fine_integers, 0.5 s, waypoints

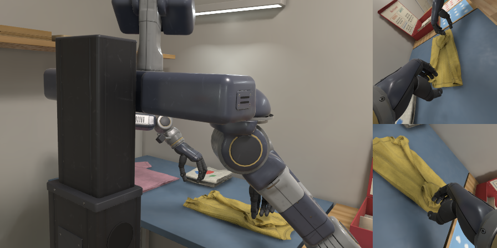R 401 -120 61, -16 -3 -99, 98 14 -16, 30, tips 15 25 124, 21 70 125, 4 69 125, -12 70 121, -28 72 109. L 447 169 94, 3 -6 -100, -35 93 -7, 36, tips 15 -21 124, 21 -72 126, 4 -72 125, -12 -73 122, -28 -75 110. Base. Camera -490 -507 484, 79 60 -16, 61 -79 4
40115,-11997,6133,-19868,-22926,1859,3000,1516,2451,12425,2087,6960,12531,401,6942,12503,-1229,7015,12128,-2783,7182,10894,44678,16865,9358,-5554,30687,-982,3584,1484,-2145,12444,2086,-7231,12553,414,-7228,12519,-1250,-7285,12169,-2773,-7467,10950,0,0,0

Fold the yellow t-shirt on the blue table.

42457,-9979,9162,-17772,-25288,1148,3031,1517,2488,12439,2084,6954,12532,391,6991,12485,-1268,6935,12184,-2775,7188,10891,41186,16199,8275,-547,31435,-119,3579,1499,-2141,12441,2084,-7237,12550,417,-7234,12516,-1247,-7291,12165,-2769,-7485,10950,-9,2,0
